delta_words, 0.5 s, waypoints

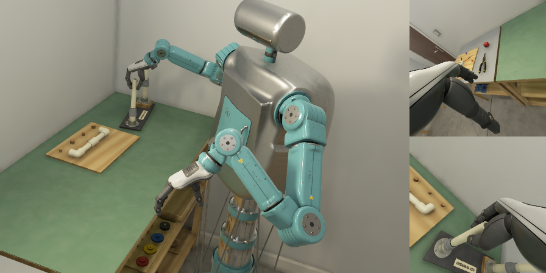R -210 786 1816, -2 100 1, -96 -2 28, 13, tips 15 31 124, 22 60 126, 5 59 126. L 31 724 926, 0 100 0, 93 0 38, 96, tips 15 12 123, 21 -106 124, 4 -106 125. Base. Camera 988, 6 48 87, 99 -13 0

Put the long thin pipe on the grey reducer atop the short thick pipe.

R down 14 tipaway 0 close 13t502513497i499492497m500495498 B500500500
